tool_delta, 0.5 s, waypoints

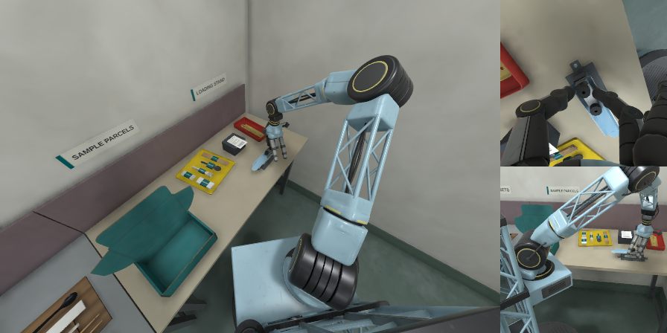R 133 736 774, -1 100 0, 36 0 -93, 31, tips 0 -28 176, 30 125 157, 0 26 178, -30 124 157. Camera 819, 0 77 64, 100 0 0

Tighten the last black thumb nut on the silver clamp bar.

R500500499500500504478t500506500i500500500m500492500r500500500
